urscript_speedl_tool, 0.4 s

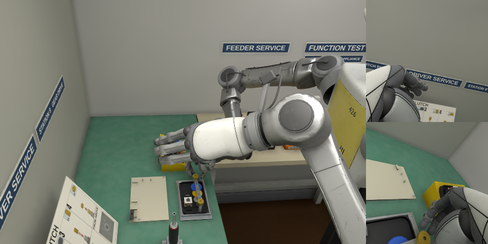R 88 904 932, -2 100 3, -76 -4 65, 27, tips 15 29 134, 26 71 135, 7 72 135, -11 46 62. L 26 382 496, -33 67 67, 91 3 41, 104, tips 9 10 133, 25 -112 135, 7 -113 135, -11 -113 131. Camera 1776, 2 56 83, 100 -4 0

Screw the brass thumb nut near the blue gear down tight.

speedl(in_tool([0.000, 0.000, -0.017, 0.00, 0.03, -0.41]), a=5) # right
rq_move(180) # right
set_thumb([0.000, 0.000, 0.000]) # right
set_index([0.000, 0.004, 0.002]) # right
set_middle([0.000, 0.000, 0.000]) # right
set_ring([0.000, -0.003, 0.012]) # right
speedl(in_tool([0.000, 0.000, 0.000, 0.00, 0.00, 0.00]), a=5) # left
rq_move(0) # left
set_thumb([0.000, 0.000, 0.000]) # left
set_index([0.000, 0.000, 0.000]) # left
set_middle([0.000, 0.000, 0.000]) # left
set_ring([0.000, 0.000, 0.000]) # left
